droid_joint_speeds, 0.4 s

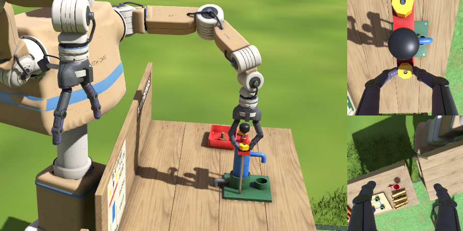R joints -16 146 23 90 -84 52 24, 343 -437 528, 3 0 -100, 0 100 0, 126, tips 0 -74 146, 0 74 147. L joints 97 23 -124 66 -63 18 -23, 481 299 199, 0 0 -100, 93 37 0, 25, tips 0 22 145, 0 -20 145. Torso joints 627. Base. Camera 1000 -1351 1034, -39 83 -40, 90 44 3

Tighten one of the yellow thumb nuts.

[0.00, 0.00, 0.00, 0.00, 0.00, 0.00, 0.00, 0.00, 0.000, 0.000, 0.000, 0.000, 0.000, 0.000, 0.05, -0.04, -0.14, 0.02, 0.10, 0.08, -1.23, 0.92, 0.000, -0.004, 0.000, 0.000, 0.005, -0.001, 0.000, 0.000, 0.000, 0.000]
